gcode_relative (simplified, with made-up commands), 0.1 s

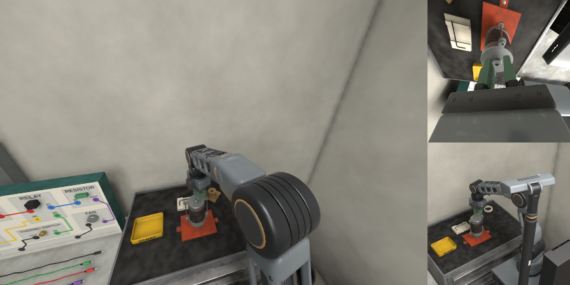R 469 90 207, 0 0 -100, -92 -40 0, 20. Base. Camera 28 143 673, 86 -23 -46, -25 -97 0

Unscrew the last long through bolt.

G91 G1 X0.1 Y7.6 Z-0.2 A0.2 B0.0 C-12.3 S20.1
